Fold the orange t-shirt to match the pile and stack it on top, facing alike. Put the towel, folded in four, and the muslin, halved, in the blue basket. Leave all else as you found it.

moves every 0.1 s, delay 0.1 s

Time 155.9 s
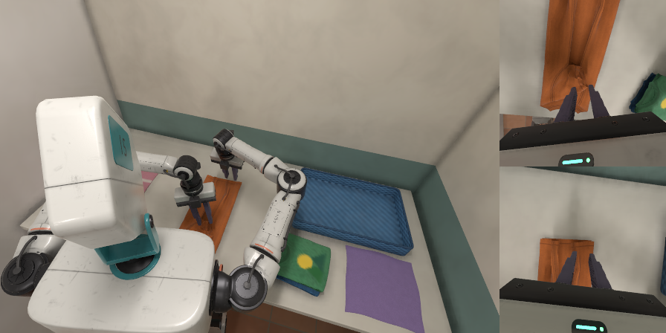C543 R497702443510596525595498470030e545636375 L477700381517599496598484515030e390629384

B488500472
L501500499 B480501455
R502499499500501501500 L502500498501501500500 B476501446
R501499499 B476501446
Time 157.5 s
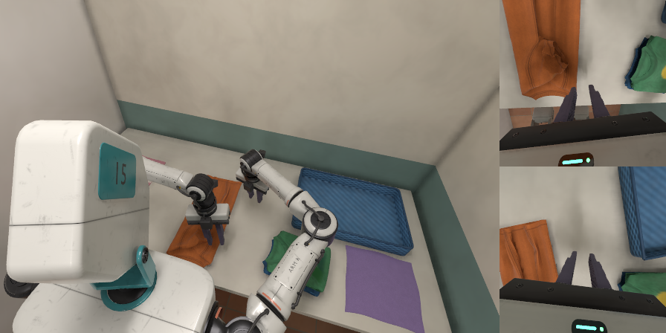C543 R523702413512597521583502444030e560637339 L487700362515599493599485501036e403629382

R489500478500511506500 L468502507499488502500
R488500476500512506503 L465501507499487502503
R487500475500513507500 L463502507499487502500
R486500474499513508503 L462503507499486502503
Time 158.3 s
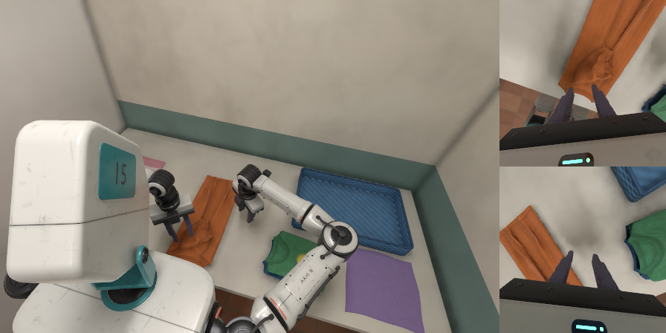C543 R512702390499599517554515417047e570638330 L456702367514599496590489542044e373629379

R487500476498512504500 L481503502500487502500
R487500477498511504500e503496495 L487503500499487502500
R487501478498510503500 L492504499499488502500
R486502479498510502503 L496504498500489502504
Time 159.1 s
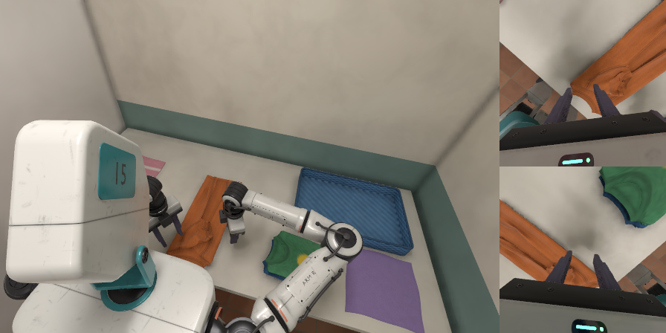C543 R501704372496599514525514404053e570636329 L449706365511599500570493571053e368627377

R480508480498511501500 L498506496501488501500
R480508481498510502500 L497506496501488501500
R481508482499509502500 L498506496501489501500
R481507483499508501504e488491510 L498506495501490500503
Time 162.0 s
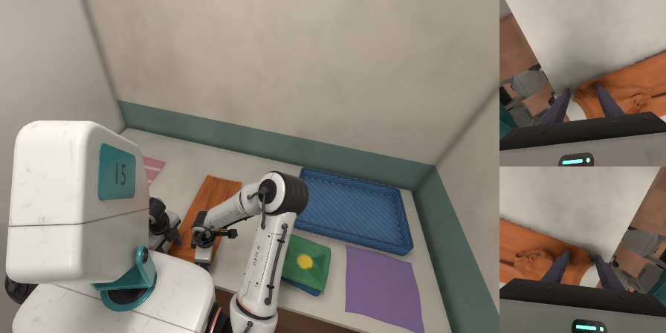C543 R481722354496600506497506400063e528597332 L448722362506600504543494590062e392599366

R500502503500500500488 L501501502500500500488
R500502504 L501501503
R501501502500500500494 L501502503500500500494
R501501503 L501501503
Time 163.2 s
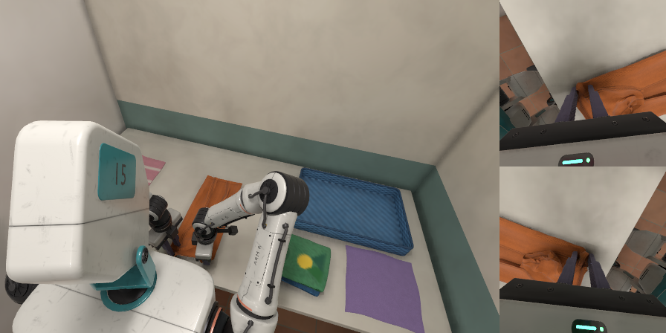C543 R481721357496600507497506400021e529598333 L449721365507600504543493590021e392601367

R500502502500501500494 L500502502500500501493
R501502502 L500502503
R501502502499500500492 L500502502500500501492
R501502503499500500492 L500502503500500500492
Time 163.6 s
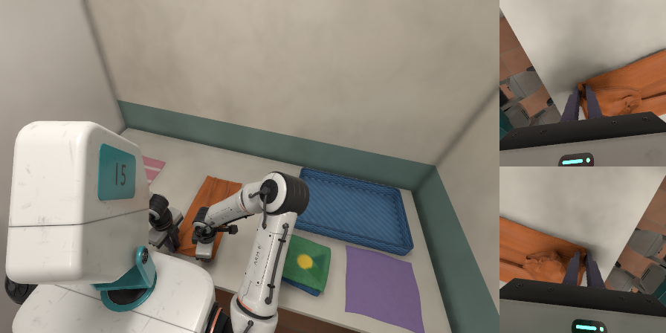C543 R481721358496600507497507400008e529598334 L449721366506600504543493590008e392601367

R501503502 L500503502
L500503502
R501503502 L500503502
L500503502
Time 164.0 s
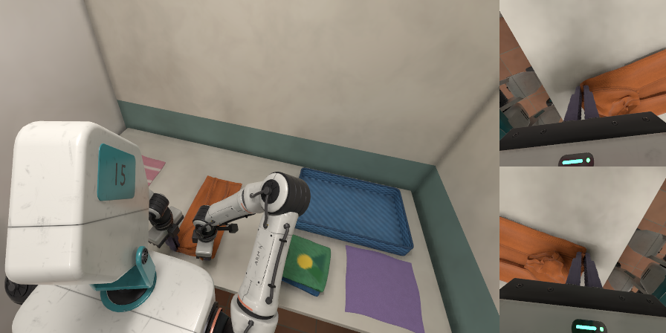C543 R481721359496600506497506400008e530599334 L450721366507600504544493590007e392601367

L500503502
R501503501
hold
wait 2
R501498502 L500498503499499500500
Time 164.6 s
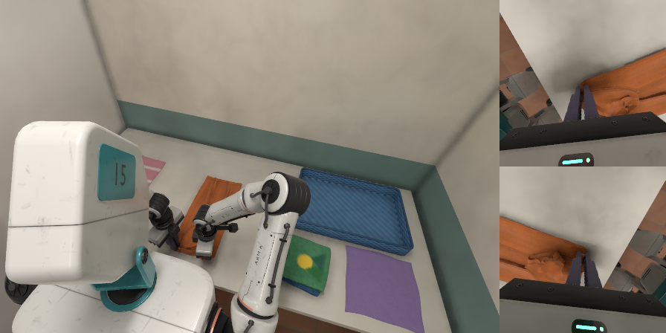C543 R481721359496600506497506400008e530599334 L450721366507600504543493590007e392601367

R502493503499500500500 L500493505
R502488505499501500500 L501488505499499501500
R502484505498501500500 L501484505498499501500
R501482506498501501500 L501482506498499501495
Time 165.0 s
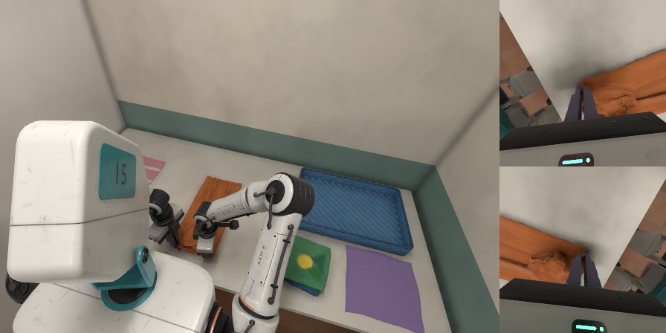C543 R481717361496600505496505400007e534599332 L450717368506600503542495590006e388601367

R502481506498501501495 L502481507498499500500
R502481507498501500500 L502481508498499500500
R502481508498502500500 L502481508498499501500
R503482510498502501500 L503482510498498501500
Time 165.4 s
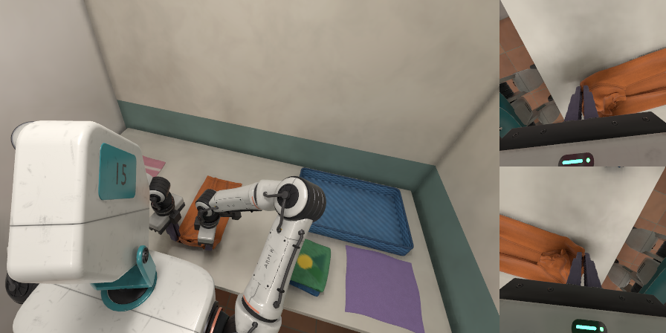C543 R482709364495600502494502400006e538598330 L450709371506600499541498591004e383601366

R504482512497502501500 L504482512497498501500
R504482515497502501500 L504482516497498501500
R504482518497502500500 L505482518497498501500
R506483520497502500500 L505483520497498501500
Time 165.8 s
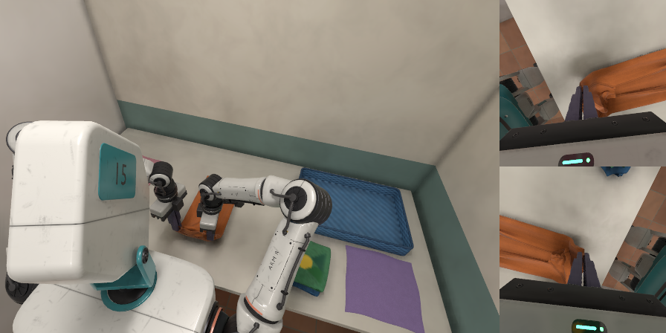C543 R483701370494600498491498400004e541600330 L452700378505600495538503592004e382602367

R506484522497502501500 L506484522497498501500
R506486523497502501500 L506486522498498501500
R507489523497502500500 L506489522498497502500
R507491523498503500500 L506491524498497501500
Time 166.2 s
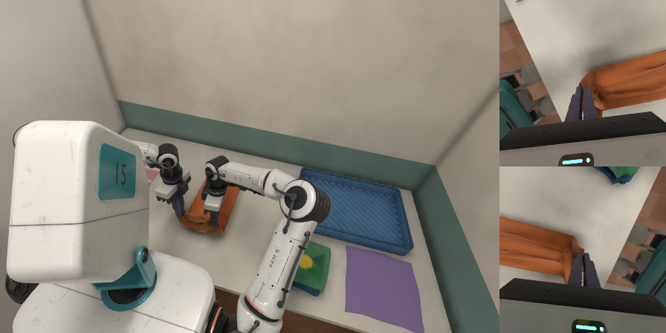C543 R486694379493599493488492401004e540603334 L454694387503600491535507593004e385604369

R507493525498503500500 L507493525498498501500
R507495527498502500500 L508495527498498501500
R507496528498502500500 L508496528498498501500
R508496528498502500500 L508496529499498501500
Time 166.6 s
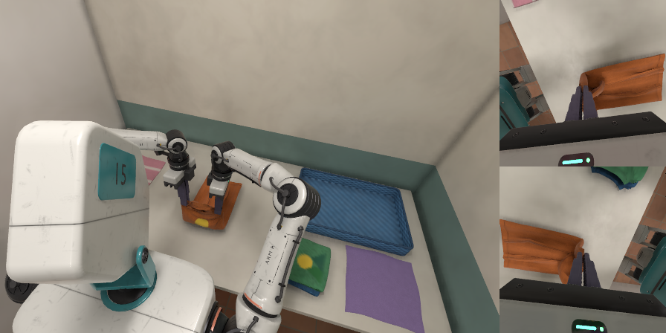C543 R489691391492599490485489402004e536608339 L457691398502599487532512594004e392608373

R508496528499502500500 L508496528499498501500
R508498528499503500500 L508497527499497500500
R508499528 L508499527500497500500
R507502527501502499500 L507502528501498500500
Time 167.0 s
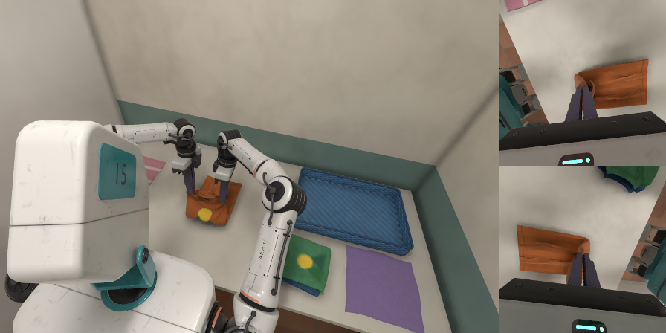C543 R492689403491599487481486403004e530615346 L460689411502599485528514595004e401614376

R507505526502502498500 L507505527503498500500
R508508527504502498500 L507509527504498500500
R508511527506502498500 L508512527506498499500
R507514527506503498500e493519508 L508514527507498498500
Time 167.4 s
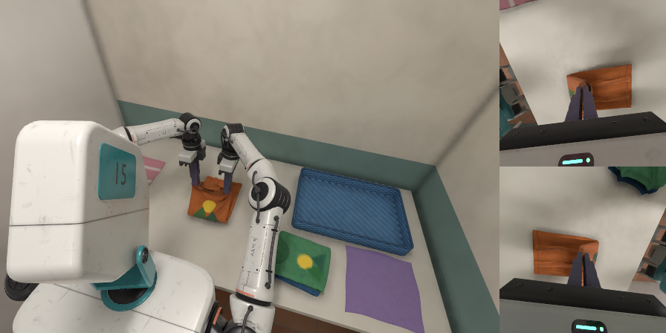C543 R495692415493599491479490403004e524623351 L463692423502599488525511596004e408621378

R507516525506503498500 L507515525507498498500e506515505
R506516523507502498500 L506515523506498498500
R506515521507502498500 L505515520506498499500
R505515518506502499500 L505515518506498499500
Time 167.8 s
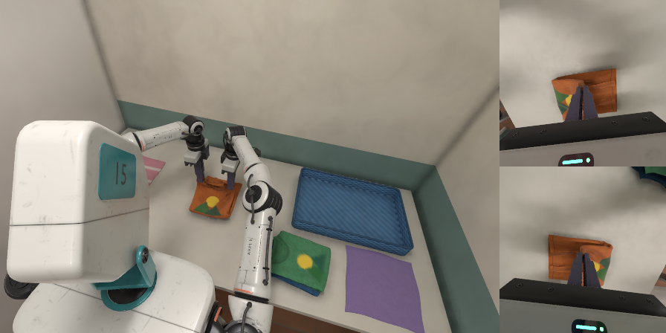C543 R497699426495600501475499403004e521630353 L466698434505600498523501597004e411627380

R504516516505502499500 L505516516506498498500
R504517516506502498500 L504517516506498498500
R504518515506501498500 L503518514506498498500
R504517513505501499500 L504518512505498498500
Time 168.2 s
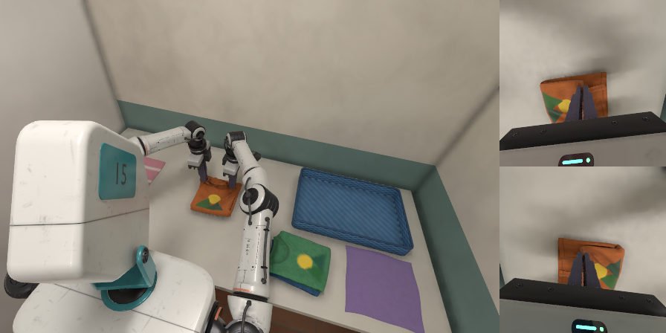C543 R499706433497600509473508404004e520634355 L467706441507600506520492598004e412631381

R503516511505502499500e505508501 L503516511505499499500
R503513509504502499500e505507500 L503512509504499499500
R502508507503501499500e502506500 L502509506503499499500
R501504504e501502499 L501504504
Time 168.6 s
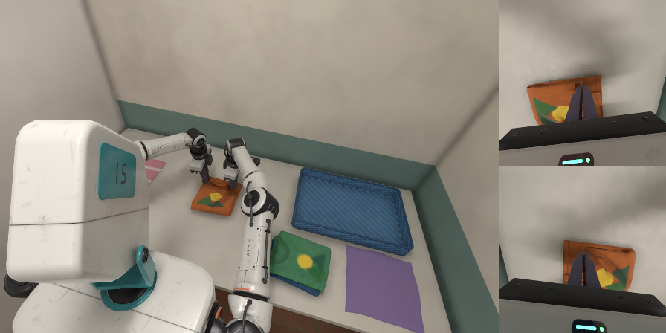C543 R500712437498599515471514405004e521638355 L469712445509599513518486597004e412633382

R500502501501500500500e502499499
R500500500 L500500500
hold
hold
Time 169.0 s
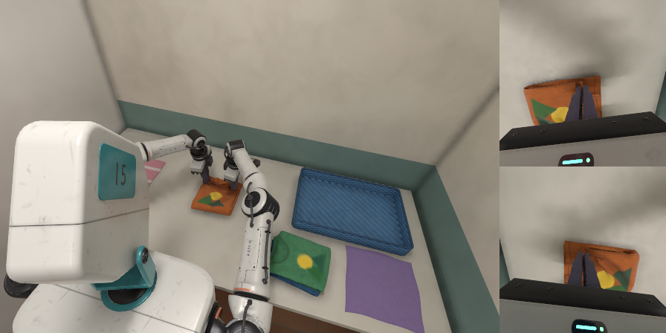C543 R500713438498599516471515406004e522637355 L469713445509599514518485597004e412633382

hold
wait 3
R501502499 L500501500
R502503498 L500503500501500500500
R503504498 L500504500
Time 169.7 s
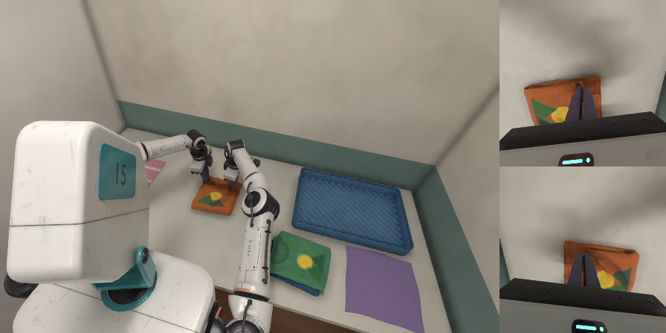C543 R500713438498599516471515406004e523637355 L469713445509599514518485597004e412633382

R503504498501500500500 L499504500501500500500
R503504498 L499504501
R502503498501500499514 L500503501501500499515
R501502500502500499505 L500502501502500499506
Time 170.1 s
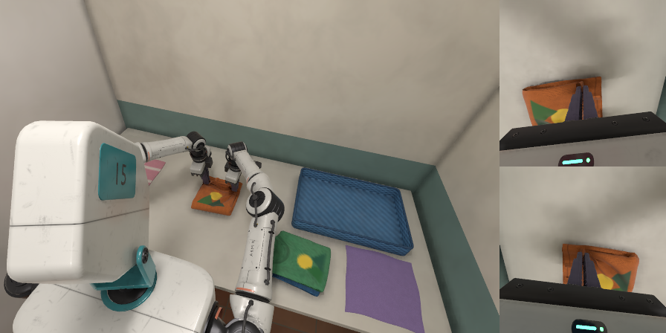C543 R501715437498598517471516406004e525636354 L468715446509598515518484597004e411634382

R501501502502500499515 L500500503502500500516
R502500504502500499500 L501500505503500500500
R502501506503500499521 L501501505503500500526
R501500507504499499500 L501500506503501499500
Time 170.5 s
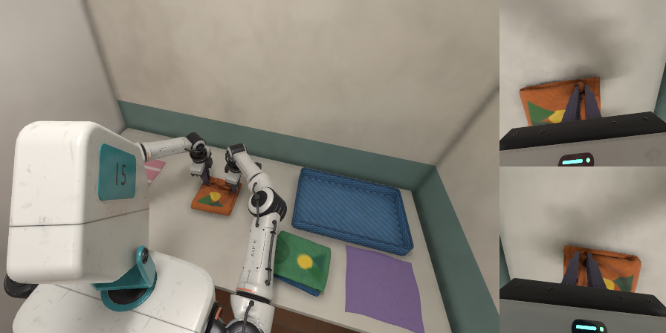C543 R502715438500598521471520406009e526635354 L469715447510598519518480596027e411633382

R502499508504499499500 L503499507504501499500
R502500509504500499500 L503500508504501499500e497502501
R502501510504500498500 L503500509505501499500e497505503
R502500513505499498500 L503501512505500499500e498506501
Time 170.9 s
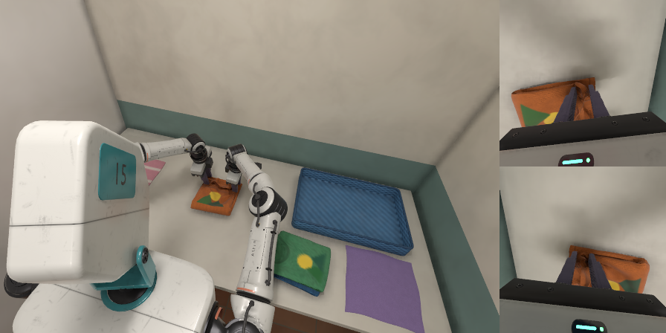C543 R503715442501596527472526407030e526635354 L470715450511596524519474595030e410634382

R503500515506499498500 L504500513506500498500e500504502
R504500516506500498500e501508501 L506500515507500498500e501505501
R503500516506500498500 L505500516507500498500e503504501
R504501517506500498500 L505500516506500499500
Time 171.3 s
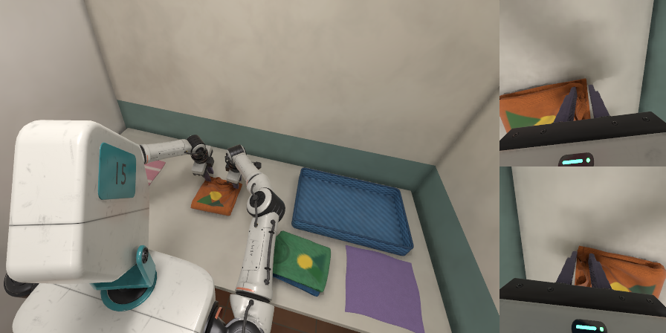C543 R504715448504594535474534410030e525638355 L471715456513594533518465592030e410636383

R503500516507499498500 L505500514506501499500
R502500514506499498500 L505500512505501499500
R502500512504500499500 L504500511505500499500
R501500509503500499500 L503500508504500499500
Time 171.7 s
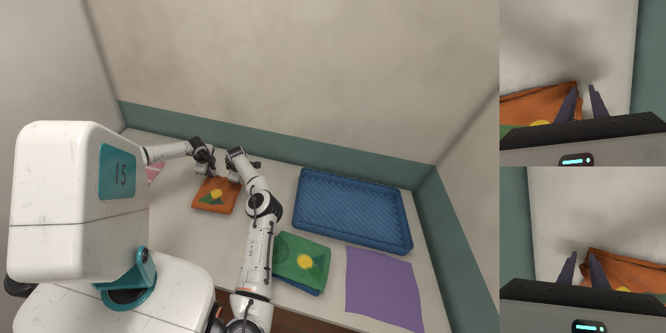C543 R505715455506590543476543413030e523641355 L473715462515590540519458589030e412637383

R502499506502499499500 L501499505
R502496502 L499496503501501500500
R502491499500499500500 L497491501500502501500
R504484496499499500500 L494484499499501501500
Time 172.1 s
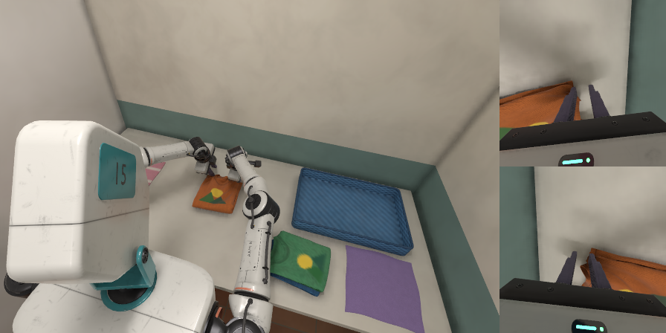C543 R506714456506589545477545414030e523640355 L473714464515589543520455587030e412637383

R506479495498499500500 L492479498498501501500
R507477494497499500500 L492477498498502501500
R506477494498499500500 L493478498498501501500
R505481495498499500500 L493482498498501501500
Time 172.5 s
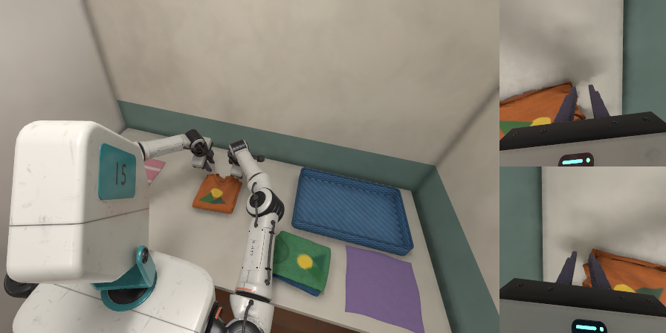C543 R508706455505590542478543412030e525636354 L470706464515590541522457588030e410633382

R504486497 L495486499
R501494498499499500500 L497493500499500500500
hold
R500500500
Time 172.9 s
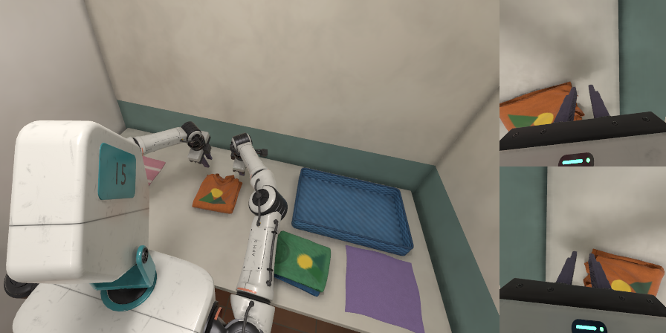C543 R509700453505591541480541411030e526633353 L468700463515591538523459588030e408630382

hold
hold
R500500500
R498500498500500500503 L498500498500502501500
R495500495499500500500 L494499495500504502500
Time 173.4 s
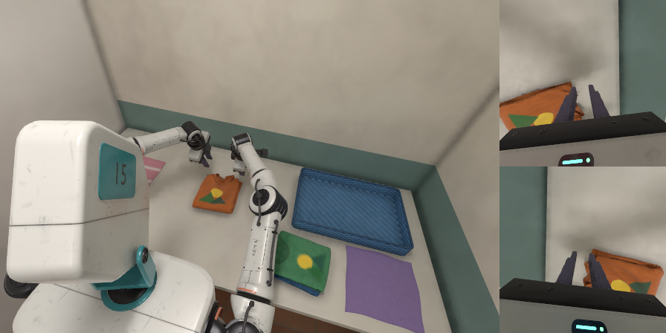C543 R509700453505591541480541411030e527633353 L468700463514591538523459588030e408630382

R492499491499501500505 L489498493500506502500
R488500487498501500500 L486498491499508503500
R487500485498500500508 L484498488499510504500
R486500483498500500500 L483497486499511504500
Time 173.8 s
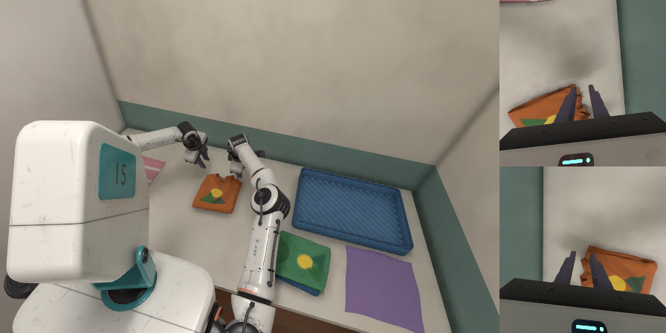C543 R505700448505592539479539410038e528629352 L463699459515592536534461586030e400627382

R484500481498500500500 L480497485499512504500
R483500481497500500500 L479497484498513504500
R483500481497500500505 L477498483498514505500
R483500482497500500500 L476497482498515505500
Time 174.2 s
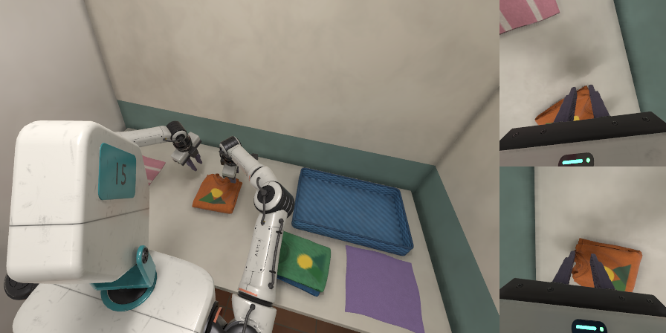C543 R499700440506593536479536409043e529624350 L455698452515594532552465578030e388623380

R484500483497501500500 L475497481498516505500
R485501483497501500500 L475496481499516505500
R487501484498500500504 L474497481499516504500
R488501486498500500500 L473497480498517504500
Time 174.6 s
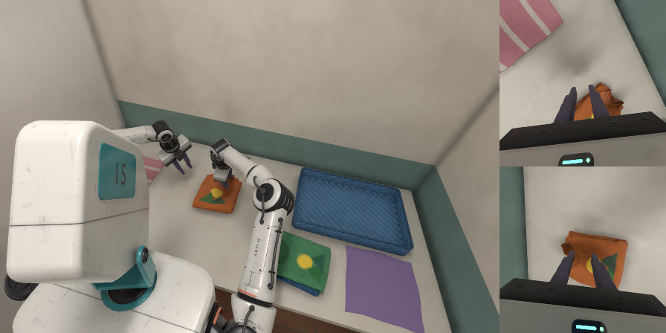C543 R492700432506594532479533408047e528620349 L444696444515595527572471563030e375621377

R488503487497500500500 L474497480498517504500e475497491
R488504486 L475496481498517504500
R489505486498500501500 L475497481498516504500
R489506487498501501500 L475497482498515503500
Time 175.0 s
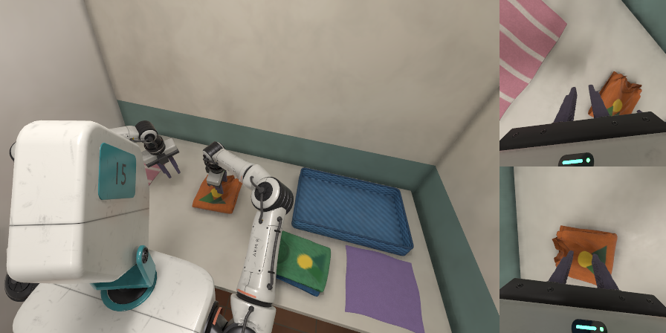C543 R487701426506595530479530407047e527618348 L433695435516597521587476543030e364621372

R489508487497501500504 L476497483499515503500
R489508487 L478497483499515503500
R490508487498500501505 L480497484498514502500
R491508488498500501500 L482498486498512502500
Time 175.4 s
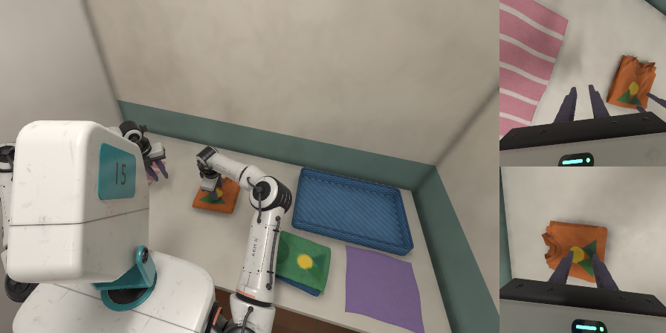C543 R482705420506596527478527406052e526618348 L423694427516597515596481522030e354623367

R492508490 L483498488499510502500
R493507491498500500500 L485498489499509501500
R494505493498500500503 L488499491499508501500
R495504495 L491499494499506501500
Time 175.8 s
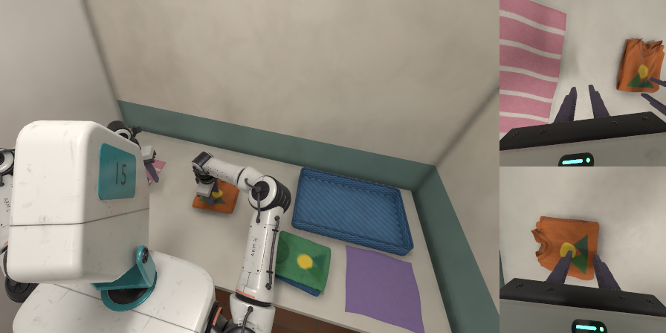C543 R479708416506597524477525406055e525618349 L416693421517598511598482507030e348624363

R497503496 L494499496500504500500
L498499498500502500500
hold
hold
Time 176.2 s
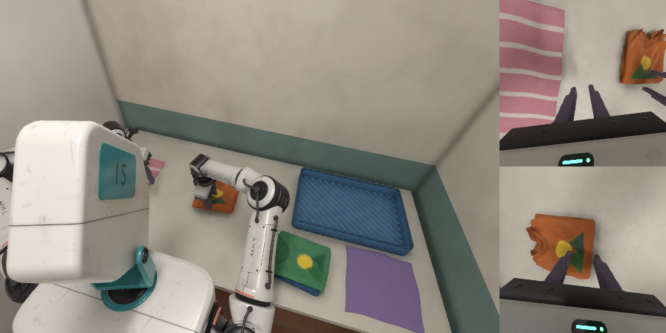C543 R478709414506597524477524406055e524618349 L414692420517598510598483502030e347625362

hold
R500503500499500500500
R500507500
R500511500498499500500
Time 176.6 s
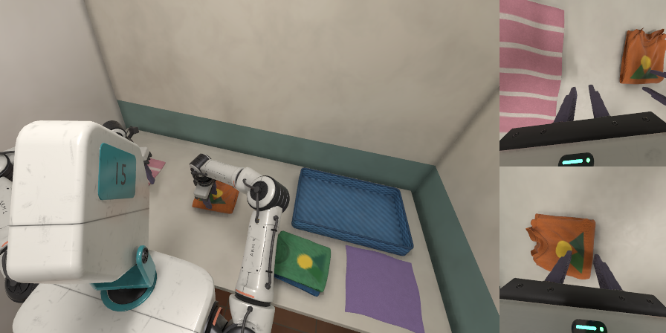C543 R478710414506597523477524405055e524619349 L414692420517598510599483502030e347625362

R500513500498499501497
R500515500498499501500
R500515500498499500500
R500514500498499500500
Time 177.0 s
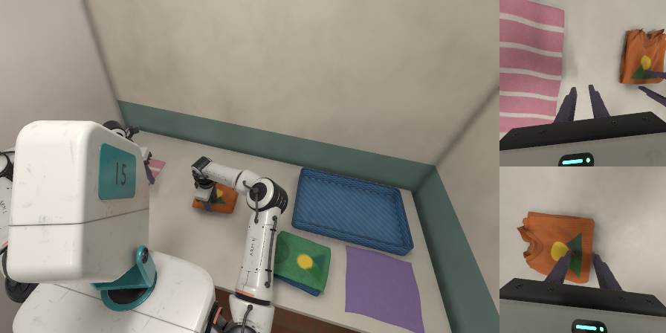C543 R478715414505598520478520404055e524624351 L414692420517598510599483502030e347625362

R500512499498499500500
R500510500
R499508500499499501500
hold
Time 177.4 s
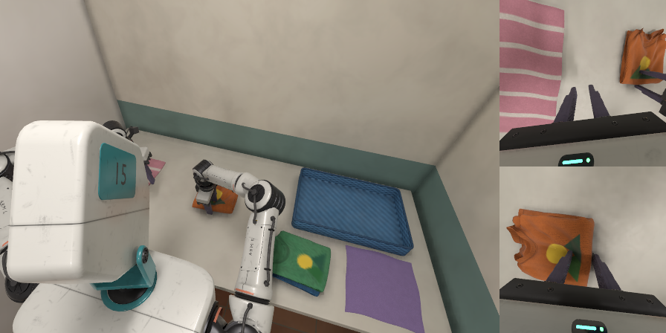C543 R478721414505598517480518404052e523627352 L414692420517598510599483502030e347625362

R500502500499500500492
hold
R500501500500500500494
R500501501
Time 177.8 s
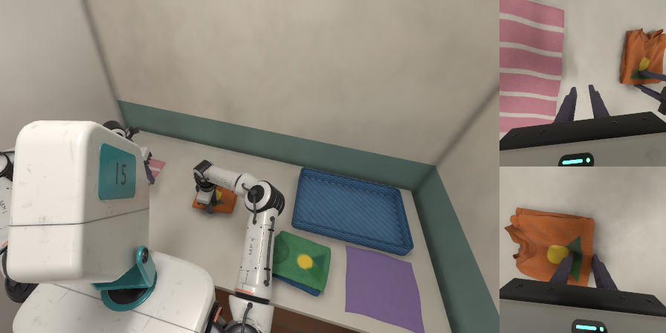C543 R478721415504598517480517404038e523627352 L414692420517598510599483502030e347625362

R501501501500500500493
R501501501
R500501501499500500494
R500501502
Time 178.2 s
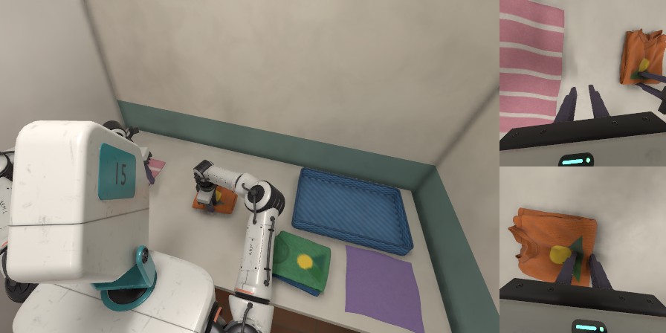C543 R478720415504598518480518404026e523627352 L414692420517598510599483502030e347625362

R500502501499500500494
R501501501
R500501501500500500493
R500501501
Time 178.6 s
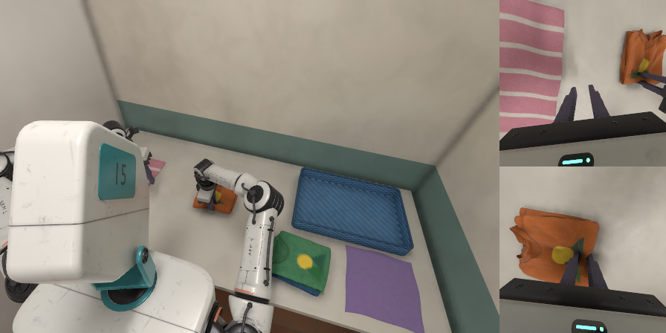C543 R478720416504598517480518404014e523628353 L414692420517598510599483502030e347625362

R501502501499500500493
R501501501499500500493
R500501501
hold
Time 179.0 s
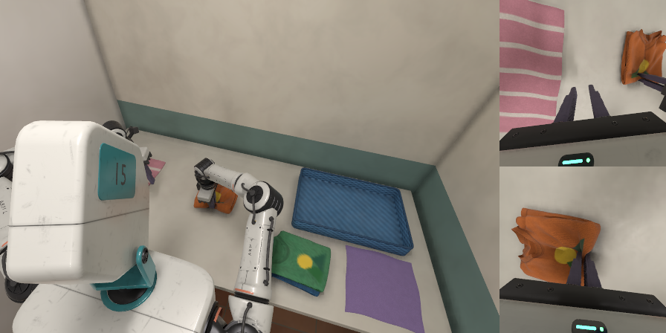C543 R479720417504598517480517404006e522628353 L414692420517598510599483502030e347625362

R500501501
hold
R500501501
hold
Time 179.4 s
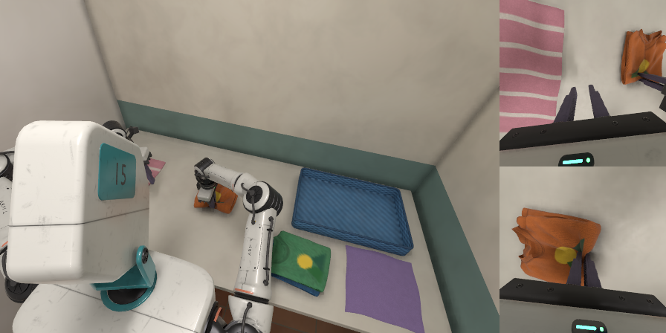C543 R479720417504599517480517404006e522628353 L414692420517598510599483502030e347625362

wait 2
Re506507501
Re512518503
Re515525503 L500501500
Re514527502
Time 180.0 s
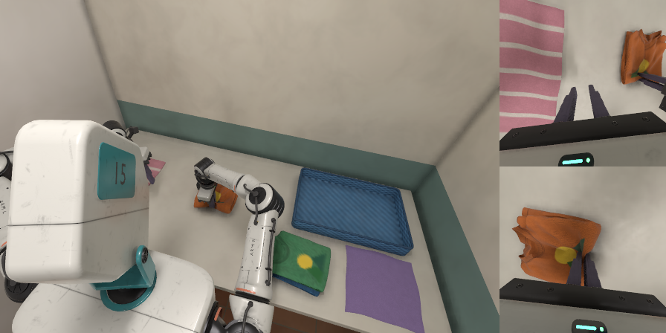C543 R478720417504599517480517403006e526635354 L414692420517598510599483502030e347625362

Re511528502
Re510530501
Re506528501
Re505529501 Le501498500
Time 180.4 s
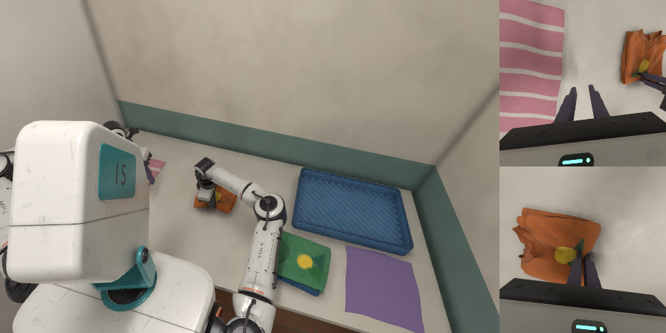C543 R478720417504599517480517403006e530647355 L414692420517598510599483502030e347625362

Re503531500 Le501496500
Re499531499
R501502501e497531498
R501501500501500500500e497527498
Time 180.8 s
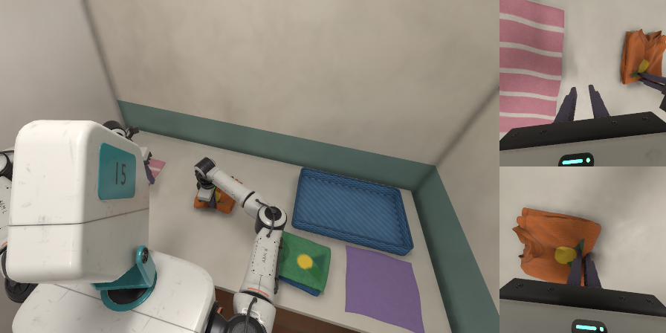C543 R478720417504599517480517403006e530660354 L414692420517598510599483502030e347624362

R500497497503500499500e502517497
R500493494505500499500e509505497
R499489491507499499500e514500496
R498486489508499498500
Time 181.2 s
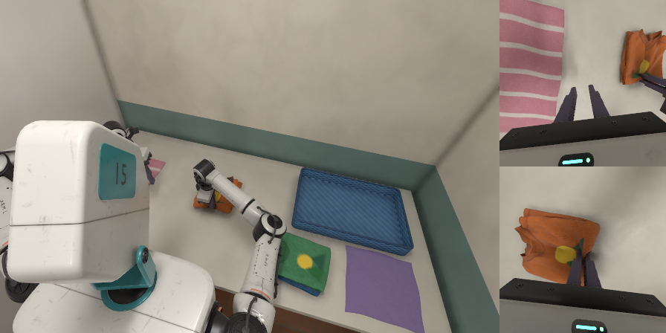C543 R478718415505597522481523405006e534664353 L414692420517598510599483502030e347624362

R498484487509499498500
R498484487509499498500
R498485486508499498500
R498486485507498498500
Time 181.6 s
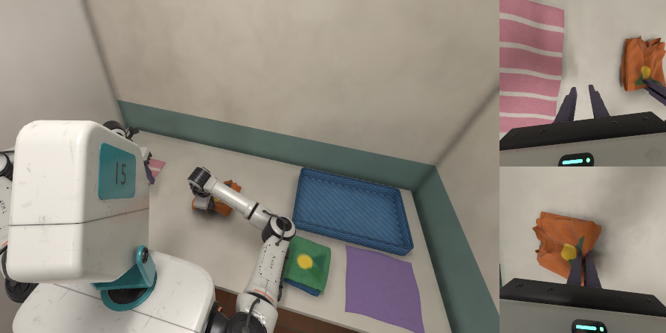C543 R478711410506593536483536408006e539663351 L414692420517598510599483502030e347624362

R499487484506497499500
R500487484506496500500
R501488482506494500500
R503489480505493499500
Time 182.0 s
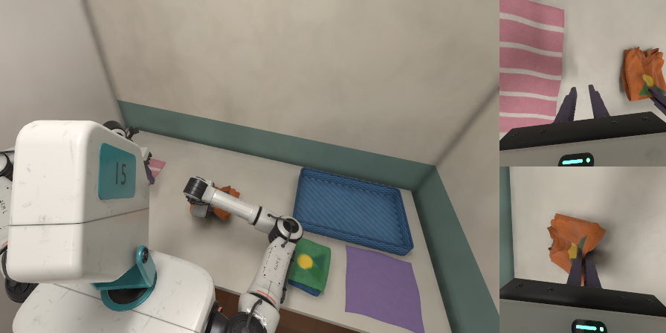C543 R477705402505589546488546412006e545662349 L414692420517598510599483502030e347624362

R505489479505492499500
R506489479506491500500
R508490479505490500500
R509491480504490499500
